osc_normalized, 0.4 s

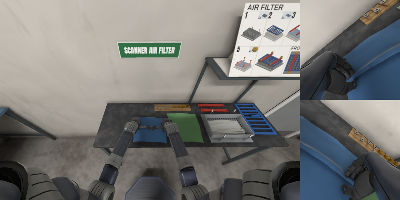R 499 -102 16, 2 4 -100, 100 0 2, 21, tips 15 22 124, 21 55 125, 4 59 125, -12 53 122, -28 58 109. L 504 91 16, 3 -3 -100, -100 0 -3, 13, tips 15 -32 125, 21 -61 125, 4 -59 126, -13 -57 122, -28 -60 109. Base. Head 0 49. Camera 110 0 789, 66 0 -75, 0 -100 0

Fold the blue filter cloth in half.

[0.000, -0.001, -0.008, 0.000, 0.000, 0.000, 0.70, 0.000, 0.000, 0.000, 0.000, -0.029, 0.002, 0.000, -0.034, 0.002, 0.000, -0.031, 0.000, -0.003, -0.040, 0.001, -0.002, 0.002, 0.004, 0.000, 0.000, 0.000, 0.96, 0.000, 0.005, -0.004, 0.000, 0.040, -0.003, -0.001, 0.020, 0.000, 0.000, 0.048, 0.001, 0.002, 0.049, 0.001, 0.000, 0.000, 0.000, 0.000, 0.000]
